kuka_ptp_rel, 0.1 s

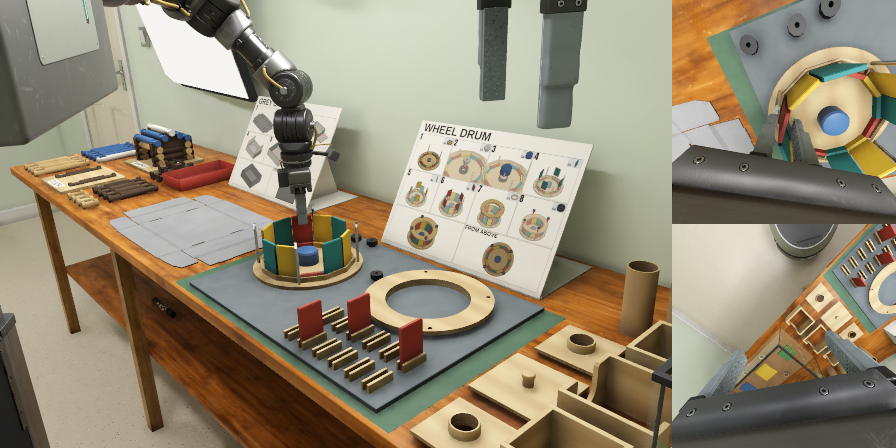R joints 124 32 -123 99 -72 26 153, 540 -284 472, 0 0 -100, 0 100 0, 110. L joints 70 66 -120 84 -41 -3 -69, 385 558 89, 0 0 -100, 4 -100 0, 22. Torso joints 901. Base. Camera 358 -732 552, 7 93 -35, 99 -10 -6

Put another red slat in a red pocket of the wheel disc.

L: PTP_REL {A1 2.62, A2 1.80, A3 0.81, A4 3.07, A5 -3.30, A6 -0.82, A7 0.67}
